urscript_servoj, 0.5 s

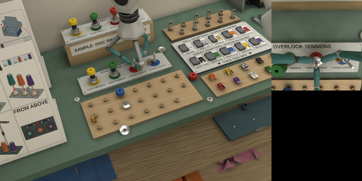R joints 30 112 -73 81 -58 53 -16, 244 -732 2, 0 0 -100, -93 38 0, 22, tips 0 -17 166, 15 8 167, -15 9 167. Torso joints 350. Base. Camera 368 112 732, -10 -71 -70, -97 22 -9
servoj([0.5261, 1.9488, -1.2826, 1.4073, -1.0172, 0.9287, -0.2773])
rq_move(223)
set_thumb([0.000, -0.017, 0.166])
set_index([0.015, 0.008, 0.167])
set_middle([-0.015, 0.009, 0.167])
set_torso([0.350])
set_base([0.000, 0.000, 0.0000])

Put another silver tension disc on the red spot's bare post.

servoj([0.5217, 1.9253, -1.2996, 1.3955, -1.0165, 0.9041, -0.2801])
rq_move(245)
set_thumb([0.000, -0.014, 0.165])
set_index([0.011, 0.007, 0.165])
set_middle([-0.011, 0.006, 0.165])
set_base([0.000, 0.000, 0.0002])
